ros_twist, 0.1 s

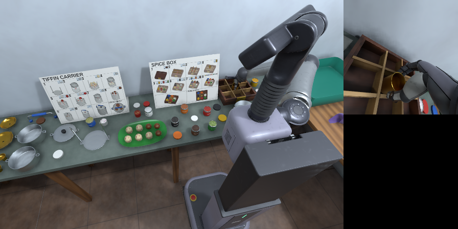R 555 -239 70, 0 0 -100, 87 -50 0, 49, tips 12 8 104, 20 70 105, 5 71 105, -8 35 48. Base. Camera -264 340 916, 62 -11 -78, -20 -98 -2

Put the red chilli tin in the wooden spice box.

twist: {linear: {x: -0.002, y: -0.002, z: 0.060}, angular: {x: 0.00, y: 0.00, z: 0.00}}
gripper: {position: 0.050}
thumb: {thumb_x: 0.000, thumb_y: 0.000, thumb_z: 0.000}
index: {index_x: 0.000, index_y: 0.000, index_z: 0.000}
middle: {middle_x: 0.000, middle_y: 0.000, middle_z: 0.000}
ring: {ring_x: 0.000, ring_y: -0.003, ring_z: 0.014}
cmd_vel: {linear: {x: 0.000, y: 0.000}, angular: {z: 0.00}}
